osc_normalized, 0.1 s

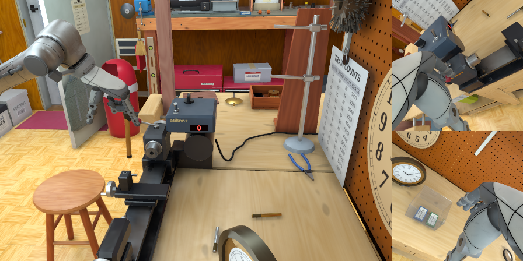R 483 68 1163, 0 0 -100, 100 0 0, 104, tips 9 -10 133, 25 112 135, 7 113 135, -11 113 131. L 393 702 974, -13 11 -98, -96 -27 10, 73, tips 9 10 133, 17 -112 134, 7 -47 80, -11 -44 71. Camera 739 -9 1328, -16 88 -45, 99 16 -3

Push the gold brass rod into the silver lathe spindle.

[0.000, 0.000, 0.000, 0.000, 0.000, 0.000, -1.00, 0.000, 0.000, 0.000, 0.000, 0.000, 0.000, 0.000, 0.000, 0.000, 0.000, 0.000, 0.000, 0.007, -0.004, 0.047, 0.009, 0.001, 0.000, -0.22, 0.001, -0.019, 0.001, -0.003, 0.022, 0.001, 0.000, 0.000, 0.000, 0.000, 0.000, 0.000]
